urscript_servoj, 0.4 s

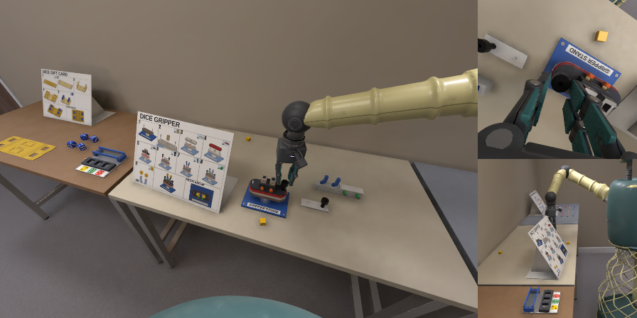R joints 125 39 57 122 -71 -69 -109, 607 -112 131, 0 0 -100, 1 100 0, 30. Torso joints 599. Base. Camera 135 7 606, 76 7 -65, 9 -100 0
servoj([2.1829, 0.6862, 0.9894, 2.1217, -1.2376, -1.2107, -1.8945])
rq_move(187)
set_torso([0.599])
set_base([0.000, 0.000, 0.0000])

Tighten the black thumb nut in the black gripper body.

servoj([2.1995, 0.6829, 0.9685, 2.1234, -1.2287, -1.1976, -1.7731])
rq_move(214)
set_base([0.000, 0.000, -0.0001])
